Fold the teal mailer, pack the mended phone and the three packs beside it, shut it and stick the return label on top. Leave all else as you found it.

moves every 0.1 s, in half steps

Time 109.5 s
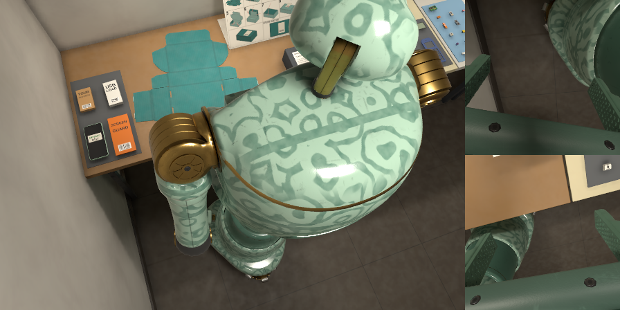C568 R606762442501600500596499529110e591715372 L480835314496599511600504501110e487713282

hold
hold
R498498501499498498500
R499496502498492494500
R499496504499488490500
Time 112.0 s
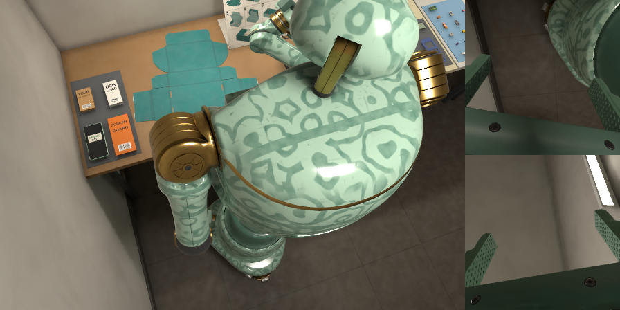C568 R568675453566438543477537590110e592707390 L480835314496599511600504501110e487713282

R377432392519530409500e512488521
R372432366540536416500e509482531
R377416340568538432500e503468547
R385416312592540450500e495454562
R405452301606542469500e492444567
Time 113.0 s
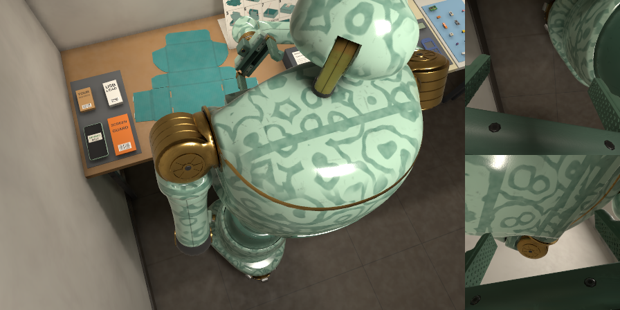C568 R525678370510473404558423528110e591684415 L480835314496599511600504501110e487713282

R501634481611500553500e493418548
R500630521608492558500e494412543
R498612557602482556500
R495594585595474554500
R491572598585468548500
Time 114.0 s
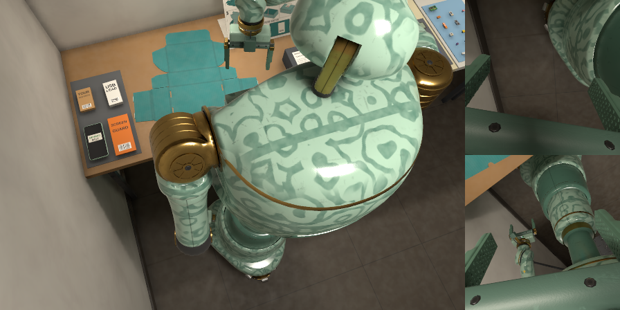C568 R520714410501598478600500503110e591648428 L480835314496599511600504501110e487713282

R485488565537474514500
R489486549530480510500
R492490536521484508500
R496492522514490504500
R498496509
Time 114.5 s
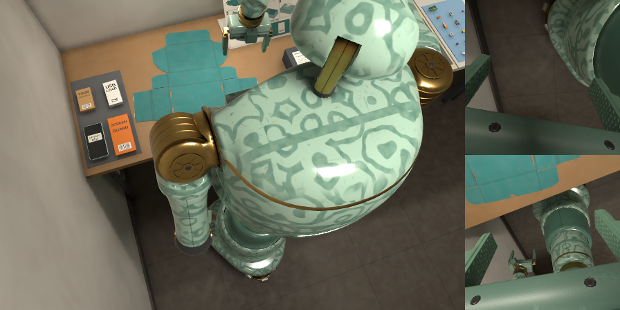C568 R518711420495600499598505519110e591641429 L480835314496599511600504501110e487713282

hold
hold
L499494502
L492466523499498498500
L484436544498496499500
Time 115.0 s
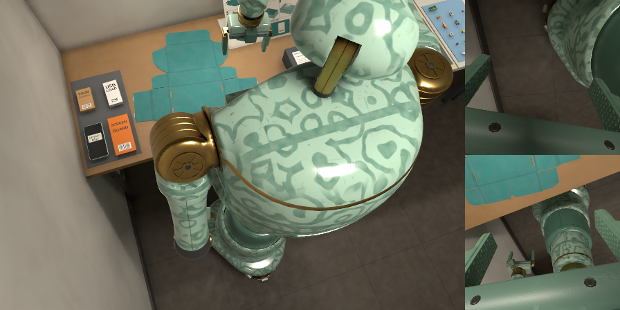C568 R518711420495600499598505519110e591641429 L479830317496599510600503501110e487712279

L481424556498496499500
L480422560498496499497
L479422558497496497500
L479422558497494497500
L479422558
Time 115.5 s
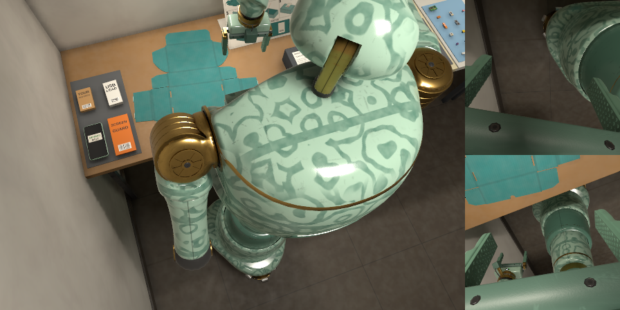C568 R518711420495600499598505519110e591641429 L474808333498600508600501506107e487709273

L479422558499496498497
L479422558497494497500
L480422560
L482422559498496499500
L480420560497494497500
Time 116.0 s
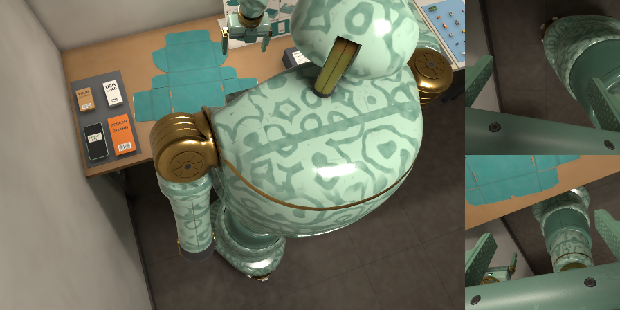C568 R518711420495600499598505519110e591641429 L469787349500600506600499510104e489711278

L482420559
L482422559497496497497
L481422557497494497500
L481422557
L482422559498496499500e496516580
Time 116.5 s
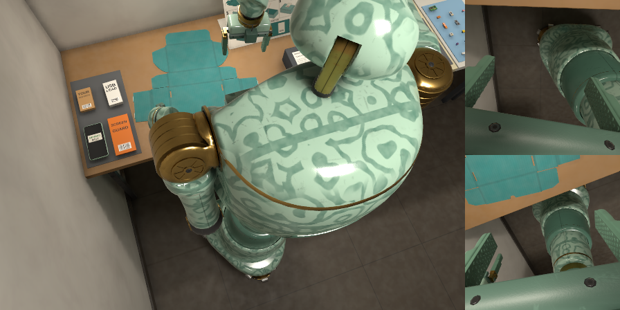C568 R518711420495600499598505519110e591641429 L464765364502600504599497514101e493716294

L483426555497496497500e478514575
L487454535498498499500e480508547
L495484512e491502519
R501498498
hold
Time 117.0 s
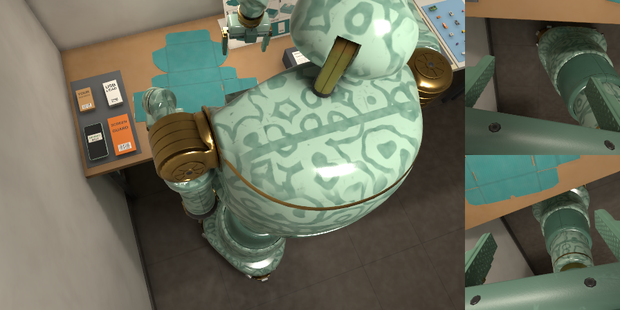C568 R518711420495600499598505519110e591641429 L462757370503600503599497515101e490718305

hold
hold
L501498504
L504494515504502499500
L509484537510506499500e484502515
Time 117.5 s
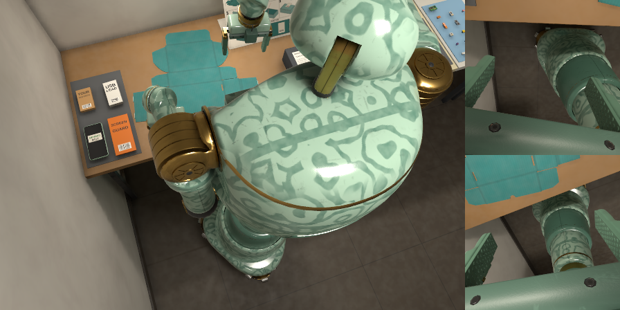C568 R518711420495600499598505519110e591641429 L463756373503600505599496514101e490718306

L516472562516510497500e470502525
L524460585520512496500e463502538
L535448600524516497500e454500549
L549434611528522496500e443496556
L559424612530526495500e433488565
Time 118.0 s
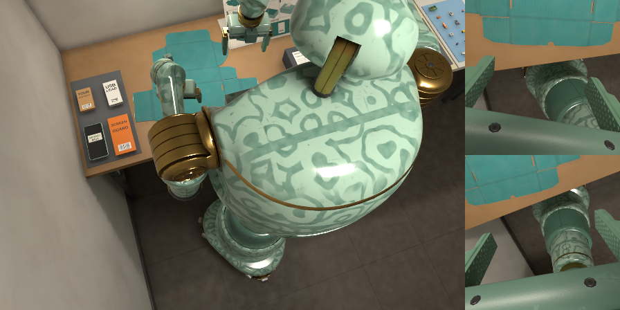C568 R518711420495600499598505519110e591641429 L470745395507597522600493500101e479718317

L567418603527530494500e427480571
L574418589524532495500e420470575
L575424572518532497500e414458577
L571434552512532497500e412446578
L557448531504528499500e410434572
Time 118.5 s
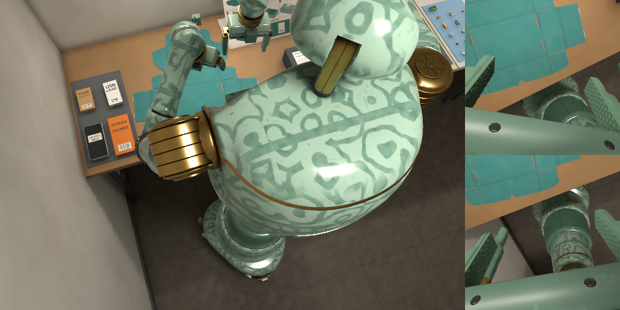C568 R518711420495600499598505519110e591641429 L491724418519592535594493468101e458708338

L537464512497524503500e411422565
L514476498489518505500e413412559
L491488490483508507500e418404547
L467494487482498509500e423398535
L445494483480490510500e428394523
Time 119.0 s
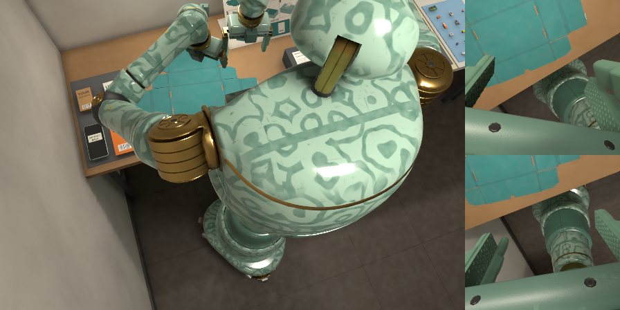C568 R518711420495600499598505519110e591641429 L489719417514596523592496461101e436685352

L427494479478482509500e432394511
L417492478477476507500e442398500
L412488478479470506500e450404492
L412484478482466503500e458410485
L417480478486464502500e464420477
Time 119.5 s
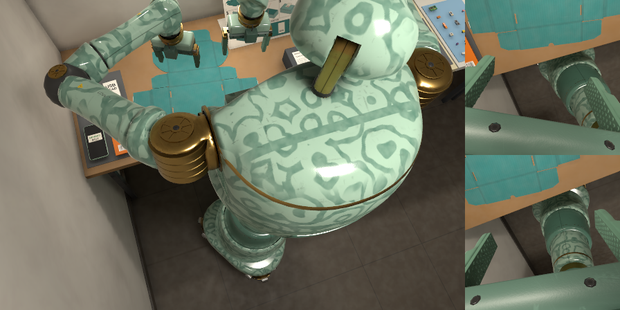C568 R518711420495600499598505519110e591641429 L466717412505600507599496488101e421658352

L425478480488464501500e472432477
L436480481489468499500e479446477
L447482484493472498500e483456478
L459486487496476499500e489466482
L470490490496482499500e492476486
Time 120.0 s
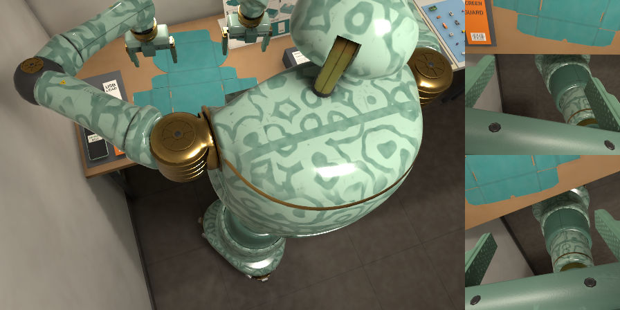C568 R518711420495600499598505519110e591641429 L451712407505600502599495516101e415644345

L479492493498488499500e496482493
L493496496e499492498
Le500498500
hold
hold
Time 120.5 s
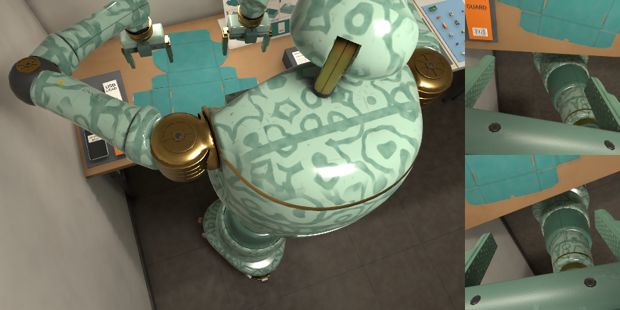C568 R518711420495600499598505519110e591641429 L450712407505600501598495519101e414642344

hold
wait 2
R500504500 L500504500
R500512500e498502501 L500510500e500516500
R499520498e501510502 L500518500e500528500
R501526498e501518502 L499528498e500534500
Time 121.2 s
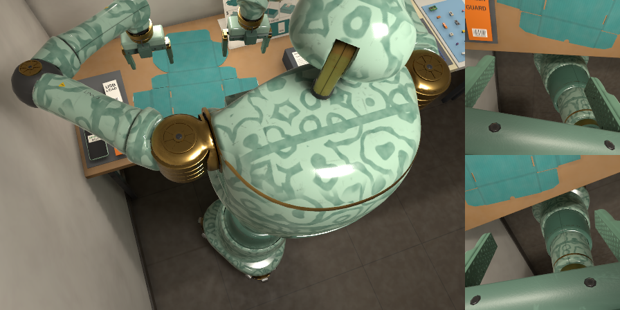C568 R518714420495600499598505519110e591642429 L450714407505600501598495519101e414645344

R502532499e499524502 L501534498e500536500
R500540500e498530501 L502540499e498540501
R500548500e497538503 L500546500e499548502
R500546500e499540502 L500546500e498550501
R499542498e499538502 L500544500e498546501
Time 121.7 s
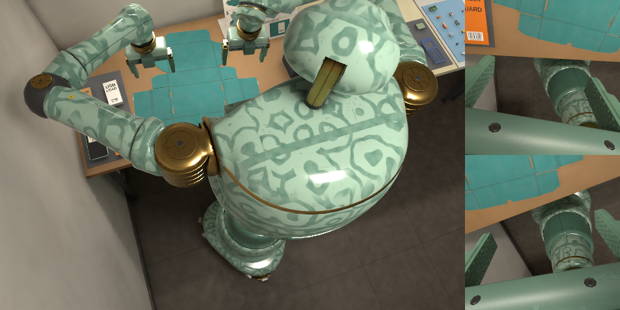C568 R518726420495600499598505519110e590651429 L450726407505600501598495519101e413657344

R499536498e499534502 L499536498e498540501
R502536499e499534502 L501534498e498538501
R502536499e501534504 L502534499e499538502
R500538500e499536504 L500540500e499542502
R500536500e499534504 L500538500e499540502
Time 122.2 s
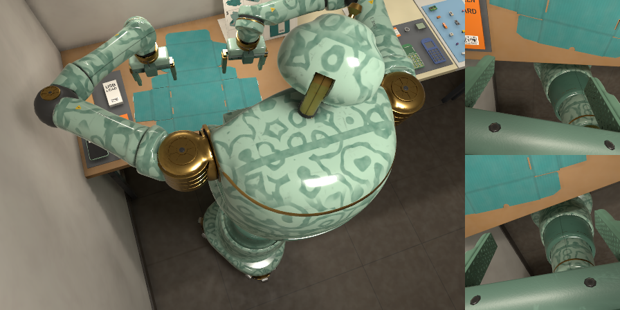C568 R518736420495600499598505519110e590661430 L450736407505600501598495519101e413668344

R499536498e499534504 L499536498e499540502
R499536498e499536504 L501536498e497540503
R500540500e500540506 L502542499e497544503
R500544500e500542506 L500544500e497546503
R500542500e500540506 L500540500e497544503
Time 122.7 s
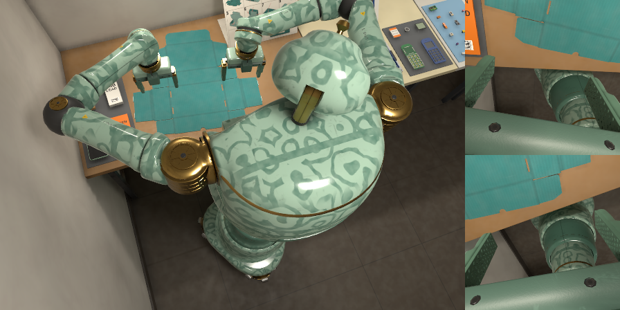C568 R518747420495600499598505519110e589671432 L450747407505600501598495519101e412679345

R502542499e500540506 L500542500e497546503
R502540499e500538506 L500540500e497544503
R499540498e498538507 L501538498e497542503
R499538498e498538507 L501538498e497542503
R500538500e500538506 L500538500e497542503
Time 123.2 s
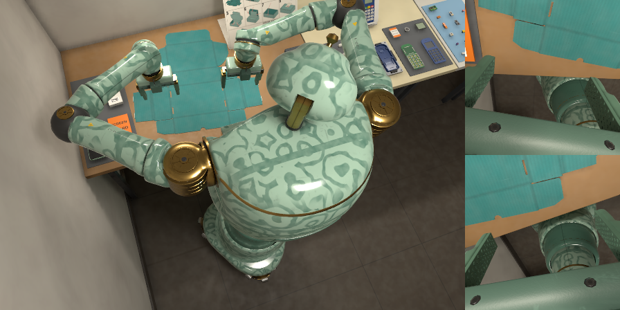C568 R518758420495600499598505519110e589682433 L450758407505600501598495519101e411691345

R500534500e500534506 L500534500e497538505
R502534499e498532507 L500534500498500501500e495536506
R502538499e498538509 L499538498e495542506
R500540500e498540509 L502540499e494544502
R499538498e498538509 L502540499e494542502
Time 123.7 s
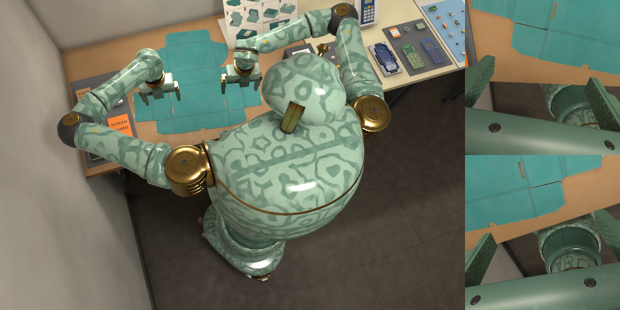C568 R518769420495600499598505519110e588692436 L450769407505600500598495519101e410702346

R501538498e498536509 L499538498e494540502
R502538499e498536509 L499538498e494540502
R500534500e498534509 L500534500e494538502
R500534500e496534509 L500532500e494536502
R499534498e497534511 L502534499e494538502
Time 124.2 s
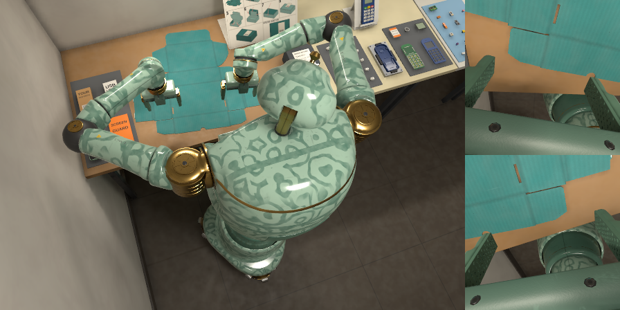C568 R518779420495600499598505519110e588702438 L450779407505600500598495519101e408713347

R499536498e497536511 L502538499e493540504
R500538500e497538511 L500540500e492544502
R502540499e497538511 L499538498e492544502
R502534499e497534511 L499534498e492540502
R499528498e497532511 L500528500e492538502
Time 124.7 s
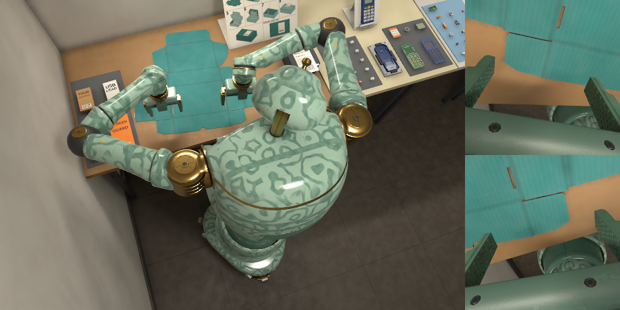C568 R518789420495600499598505519110e587712441 L450789407505600500598495519101e407724348

R499522498e497526511 L502522499e492534502
R500514500e498514507 L502514499502500499500e494522502
R502508499 Le498512499
hold
R501500498
